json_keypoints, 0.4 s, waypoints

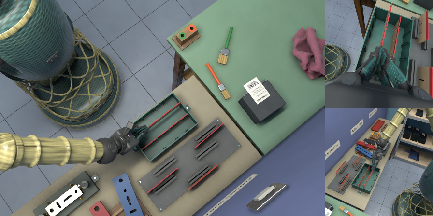R 643 15 87, 10 58 -81, 98 -18 0, 2. Camera 813 -39 1343, -13 14 -98, 75 67 -1
{"arm": {"points": [631.5, -54.6, 184.0, 632.6, 16.9, 87.0, 654.4, 13.0, 86.9]}}

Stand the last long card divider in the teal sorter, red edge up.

{"arm": {"points": [631.4, -54.8, 152.1, 633.2, 16.3, 55.0, 652.9, 12.8, 54.9]}}
